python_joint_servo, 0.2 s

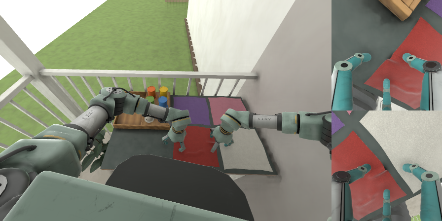R joints 77 37 -116 101 -130 72 20, 442 -210 34, 0 -4 -100, -85 -53 2, 82, tips 0 -49 147, 42 24 147, -42 25 147. L joints 67 14 -104 97 -142 92 47, 402 23 32, -1 4 -100, 97 -25 -2, 82, tips 0 49 147, 42 -24 147, -42 -25 147. Torso joints 455. Base. Head 12 52. Camera 97 15 706, 61 12 -79, 20 -98 0
right.servo_j([1.350, 0.641, -2.033, 1.757, -2.262, 1.263, 0.343])
right.gripper.move(0.082)
right.move_thumb(0.000, -0.049, 0.147)
right.move_index(0.042, 0.024, 0.147)
right.move_middle(-0.042, 0.025, 0.147)
left.servo_j([1.171, 0.247, -1.810, 1.689, -2.477, 1.604, 0.815])
left.gripper.move(0.082)
left.move_thumb(0.000, 0.049, 0.147)
left.move_index(0.042, -0.024, 0.147)
left.move_middle(-0.042, -0.025, 0.147)
torso.move(0.455)
base.move(0.000, 0.000, 0.000)
head.move(0.201, 0.901)

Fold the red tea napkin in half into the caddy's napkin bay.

right.servo_j([1.360, 0.643, -2.052, 1.750, -2.257, 1.250, 0.273])
right.move_thumb(0.000, -0.049, 0.146)
right.move_index(0.043, 0.024, 0.147)
right.move_middle(-0.042, 0.025, 0.146)
left.servo_j([1.182, 0.250, -1.827, 1.686, -2.456, 1.592, 0.746])
left.move_middle(-0.043, -0.025, 0.147)
head.move(0.203, 0.901)
